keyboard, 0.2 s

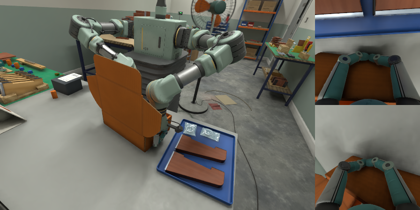R -180 455 593, -23 88 -41, 87 37 31, 3, tips 0 -8 145, 5 -1 142, -14 7 141. L 25 467 434, -1 100 -2, 2 -2 -100, 5, tips 0 11 141, 9 0 141, -10 -7 139. Base. Camera 476, 4 55 84, 100 -8 0

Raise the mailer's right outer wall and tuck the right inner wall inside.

R> f5 w1 k2 j1 z12 L> x5
